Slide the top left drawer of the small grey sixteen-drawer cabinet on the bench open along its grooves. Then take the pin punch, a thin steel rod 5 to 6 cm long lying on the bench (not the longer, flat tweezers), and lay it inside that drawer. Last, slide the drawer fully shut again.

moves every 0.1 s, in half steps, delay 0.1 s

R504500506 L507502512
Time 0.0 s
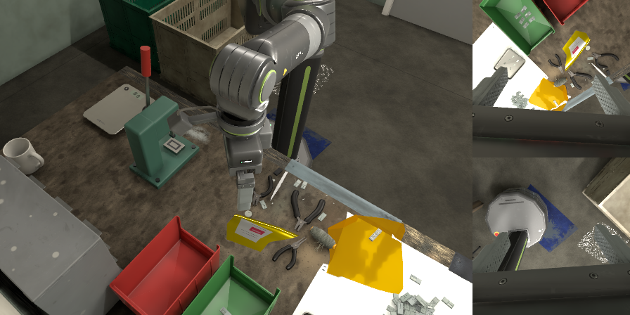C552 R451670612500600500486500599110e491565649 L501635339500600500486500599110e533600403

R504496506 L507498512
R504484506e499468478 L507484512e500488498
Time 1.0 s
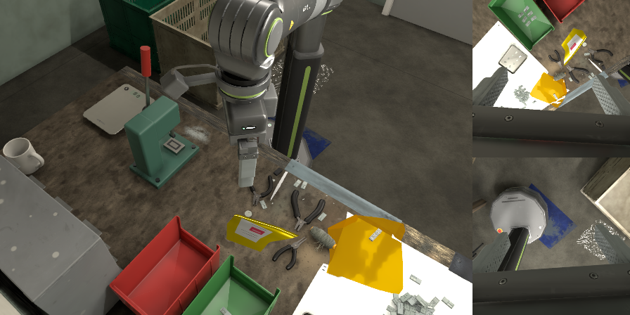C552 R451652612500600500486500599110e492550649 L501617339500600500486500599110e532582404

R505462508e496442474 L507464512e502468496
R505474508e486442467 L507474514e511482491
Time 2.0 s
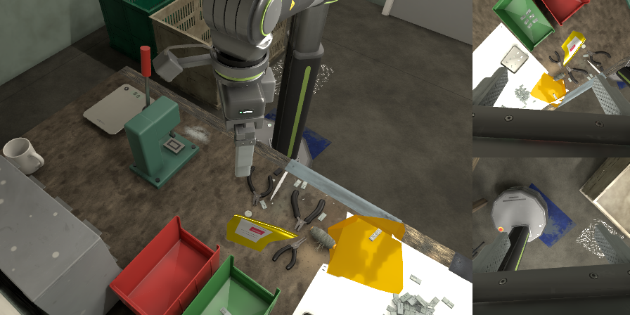C552 R451645612500600500486500599110e490540649 L498613339498600499484501599110e534576403

L436570506491480513500e507550482
L428574509489480515500e505556480
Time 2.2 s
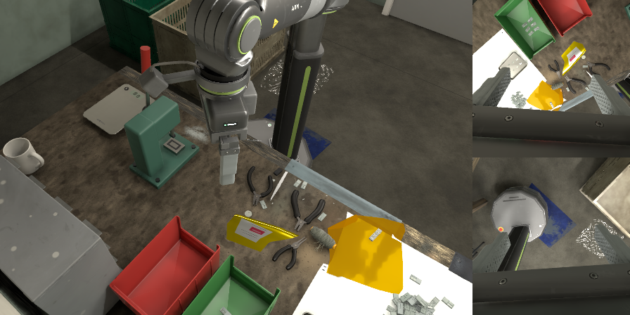C552 R451645612500600500486500599110e490540648 L491620338495600495477503597096e534579401

L429572511489480515500e501564484
L429572513489480517500e497568484
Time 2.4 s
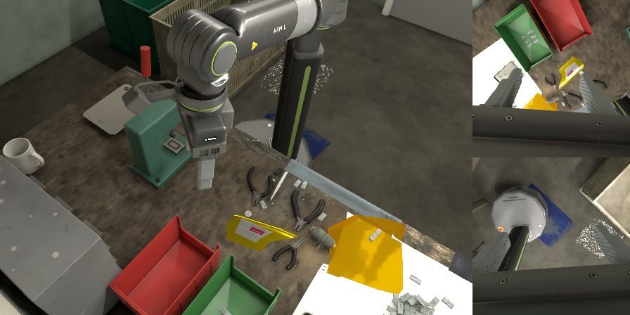C552 R451645612500600500486500599110e491540648 L482628338491599491469506595072e535585400

L429574515487480517500e493572482
L431574515487478517500
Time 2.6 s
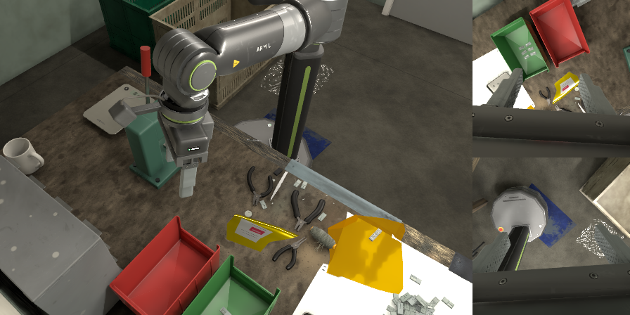C552 R451645612500600500486500599110e490540649 L474636338486598486461508592072e535591398

L431574517487478519500
L433574518487478519500
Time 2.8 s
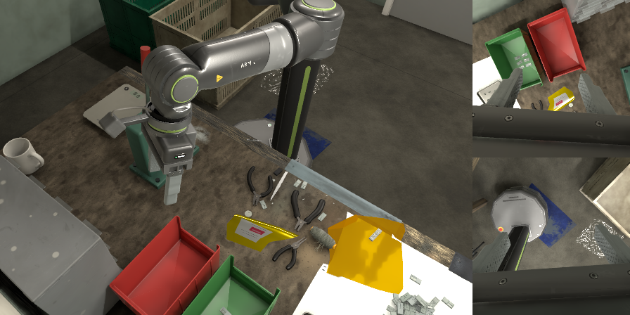C552 R451645612500600500486500599110e490540649 L465645340481596480453509588072e534598397

L433574520487478519500
L435576522485478521500
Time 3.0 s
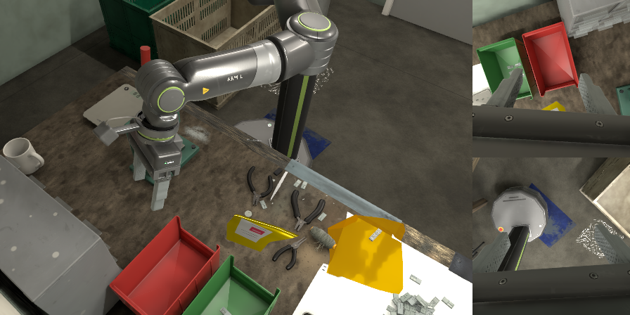C552 R451645612500600500486500599110e490540649 L458653341477594473445510583072e533606396

L437576524485478523500
L442576526486478525500
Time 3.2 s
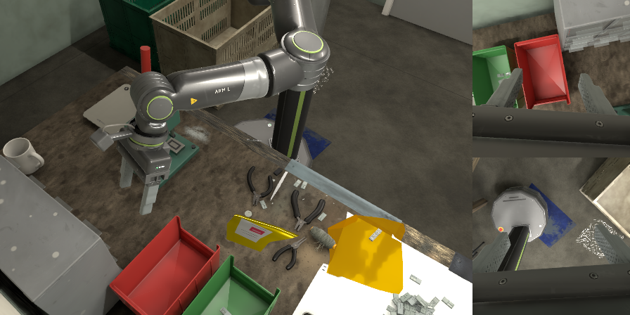C552 R451645612500600500486500599110e491540649 L450662343472590466437510577072e531615396

L444576528486478525500
L450574531488480525500
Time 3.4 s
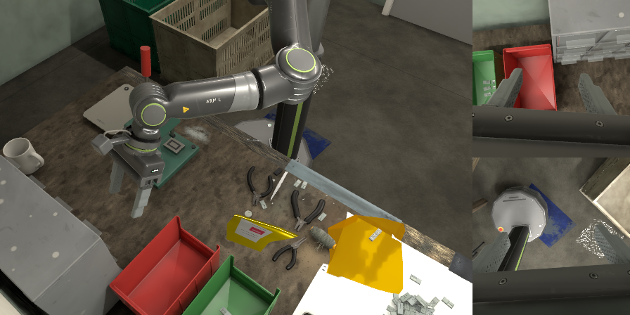C552 R451645612500600500486500599110e491540649 L443671346467585459430508571072e529625397

L456566531488482525500
L468550524489484519500
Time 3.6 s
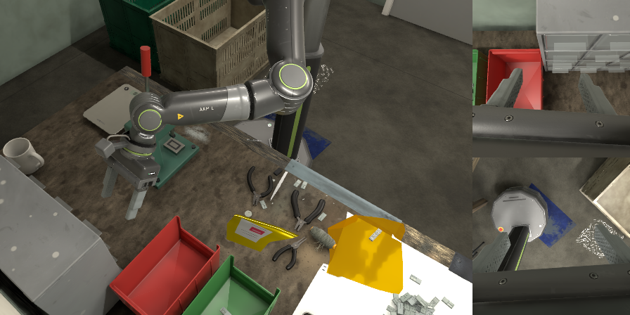C552 R451645612500600500486500599110e491540649 L437679349463580452424504565072e527636400

L481534519493490513500
L493516513497496508500
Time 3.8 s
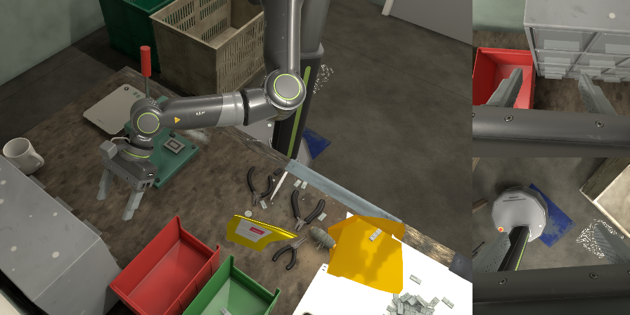C552 R451645612500600500486500599110e491540649 L434684351461575447420501561072e526644403

hold
L502498502
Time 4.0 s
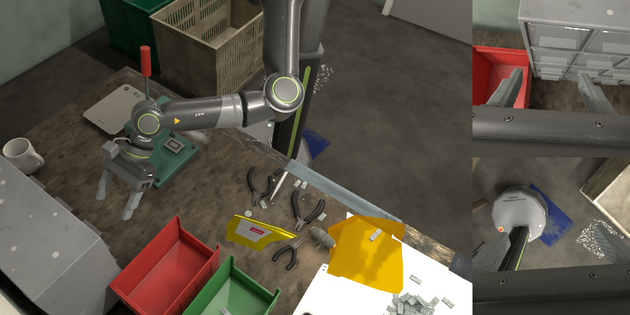C552 R451645612500600500486500599110e491540649 L433686352459574446420500560072e525647404

hold
L500500500
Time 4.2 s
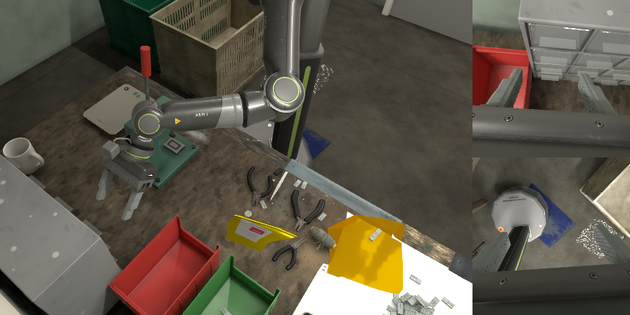C552 R451645612500600500486500599110e491540649 L433686352459574446420500560072e525647404

L487506489
L474512476500498500500
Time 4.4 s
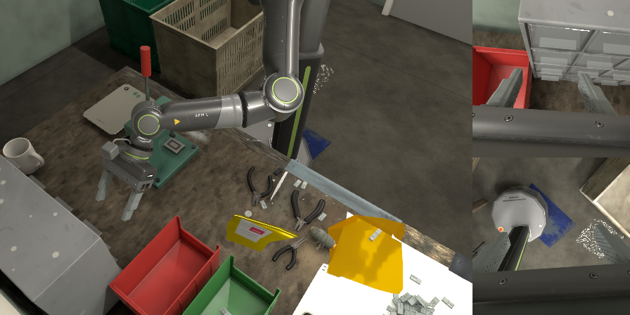C552 R451645612500600500486500599110e491540649 L433686351460574446420500560072e525647404

L470514472
L470514472
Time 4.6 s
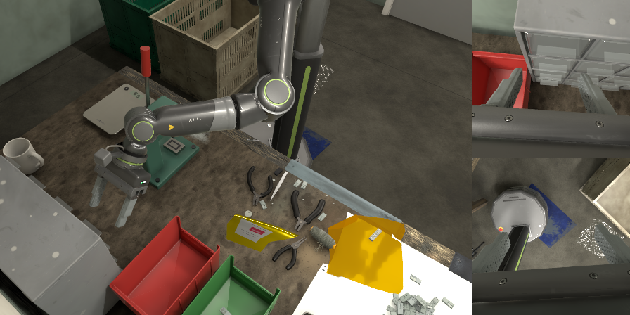C552 R451645612500600500486500599110e491540648 L429688348460574446419500559072e520649405

L476510478498500500500
L485506483498500500473
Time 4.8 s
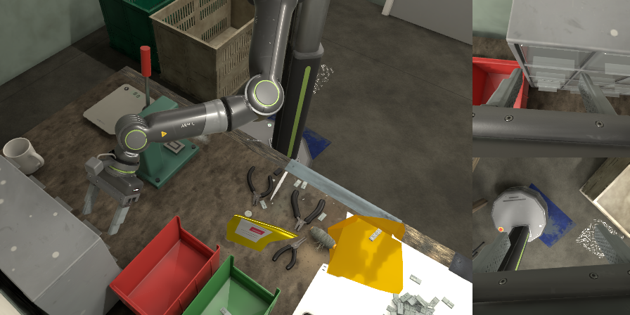C552 R451645612500600500486500599110e491540648 L425690344460574446419500559072e515651407

L493502490
hold
